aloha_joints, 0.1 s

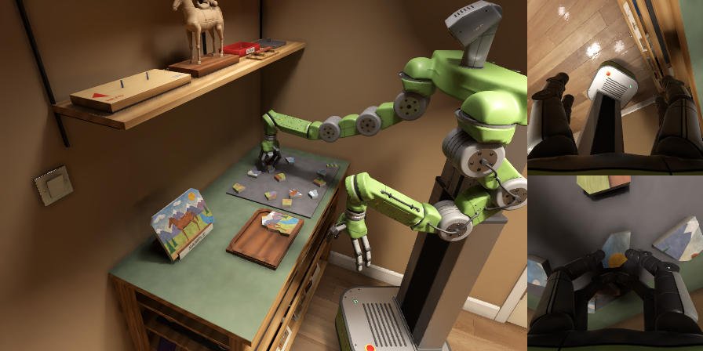R joints 32 52 1 39 143 109 89, 592 -527 840, 2 -5 -100, 92 40 0, 27, tips 18 -21 147, 18 22 147, -18 7 142, -18 -7 142. L joints -4 -50 79 88 109 160 -128, 357 180 908, 0 0 -100, 49 -87 0, 126, tips 18 74 147, 18 -74 147, -18 -74 147, -18 74 147. Torso joints 703. Base. Camera 653 965 1680, -2 -85 -52, -100 1 1
[-0.063, -0.865, 1.385, 1.527, 1.904, 2.795, -2.230, 1.00, 0.018, 0.074, 0.147, 0.018, -0.074, 0.147, -0.018, -0.074, 0.147, -0.018, 0.074, 0.147, 0.560, 0.911, 0.023, 0.677, 2.499, 1.906, 1.555, 0.22, 0.018, -0.021, 0.147, 0.018, 0.022, 0.147, -0.018, 0.007, 0.142, -0.018, -0.007, 0.142, 0.703, 0.000, 0.000, 0.000]

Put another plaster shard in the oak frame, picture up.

[-0.062, -0.867, 1.386, 1.529, 1.904, 2.795, -2.231, 1.00, 0.018, 0.074, 0.147, 0.018, -0.074, 0.147, -0.018, -0.074, 0.147, -0.018, 0.074, 0.147, 0.555, 0.878, 0.069, 0.719, 2.460, 1.984, 1.509, 0.10, 0.018, -0.007, 0.142, 0.018, 0.001, 0.139, -0.018, 0.002, 0.140, -0.018, -0.002, 0.140, 0.703, 0.000, 0.000, 0.000]
